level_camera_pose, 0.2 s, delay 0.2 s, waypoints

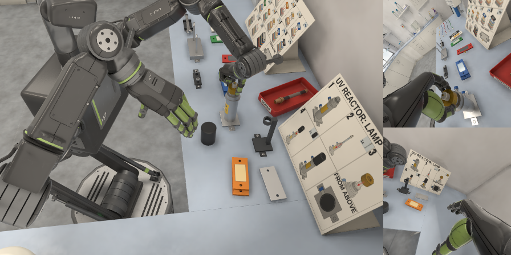R -55 521 439, 0 100 0, 97 0 -25, 96, tips 15 -12 123, 21 106 124, 4 106 125, -13 107 122, -28 104 102. L 150 764 788, 0 100 -1, 33 -1 -94, 32, tips 16 -23 124, 23 -71 125, 5 -71 124, -10 -40 63, -21 -39 57. Base. Camera 937, 0 78 62, 100 0 0
R486630360500600500597500475096t500500500i500500500m500500500r500500500l500500500 L538691447500600499533499406032t500500500i500500500m500500500r500500500l500500500 B500500500

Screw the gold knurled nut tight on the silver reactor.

L538691448499600499499499400018t502466488i498518495m501516494r500500497l500500499
